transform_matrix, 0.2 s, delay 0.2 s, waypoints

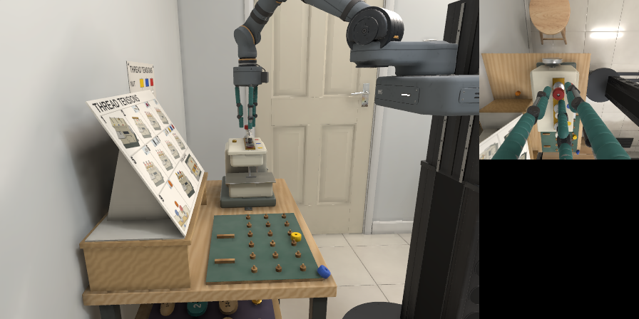R 509 -277 240, 0 0 -100, -74 -68 0, 35. Base. Camera 561 832 413, -2 -96 -26, -100 2 -2
matrix: 0.677 -0.736 0.004 0.509 -0.736 -0.677 0.000 -0.277 0.003 -0.003 -1.000 0.240; gripper: 0.035
base: 0.000 0.000 0.000

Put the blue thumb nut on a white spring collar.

matrix: 0.679 -0.735 0.004 0.506 -0.735 -0.679 0.000 -0.267 0.003 -0.003 -1.000 0.264
